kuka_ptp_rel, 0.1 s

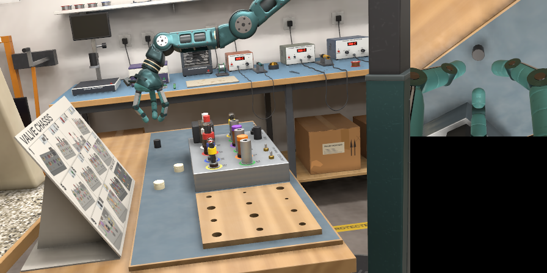R joints -34 48 41 23 -56 141, 559 362 117, 0 0 -100, -42 -91 0, 37, tips 0 -27 152, 23 13 153, -23 13 153. Torso joints 794. Base. Camera -509 1491 452, 59 -77 -26, -81 -58 -10

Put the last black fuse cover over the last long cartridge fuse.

PTP_REL {A1 0.00, A2 0.08, A3 -0.10, A4 0.01, A5 0.01, A6 -0.01}
GRIP(36.8)
SET_torso({t1 -8.8})
